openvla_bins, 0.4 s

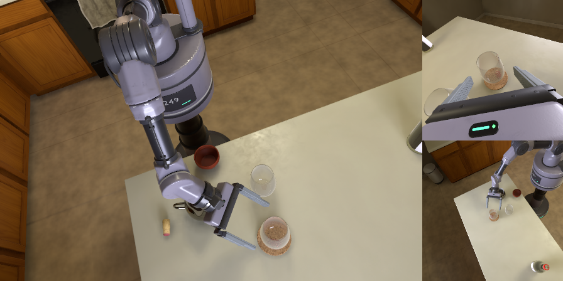R 124 227 793, 81 50 31, -37 84 -39, 110. Camera 918, -17 -50 -85

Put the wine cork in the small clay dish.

102 106 95 162 121 163 255
